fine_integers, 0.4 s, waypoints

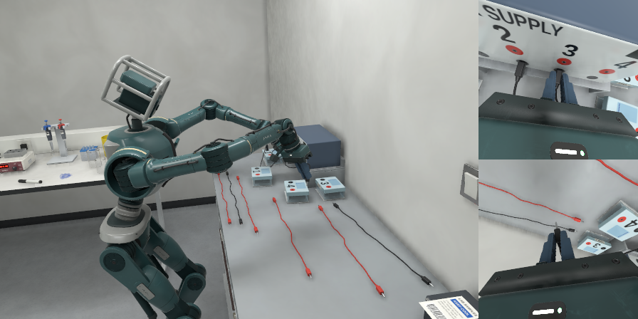R 656 -77 194, 40 3 -92, -60 77 -24, 11. L 667 357 118, 69 10 -71, 15 -99 1, 11. Base. Camera 462 -1428 765, -4 94 -34, 100 2 -6
65560,-7731,19436,-9438,25735,-1585,1078,66745,35662,11834,-28554,-2146,-11654,1077,0,0,0

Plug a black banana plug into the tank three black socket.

65628,-7723,19393,-9497,25743,-1662,0,66650,35647,11632,-28563,-2109,-11680,2477,-20,16,3
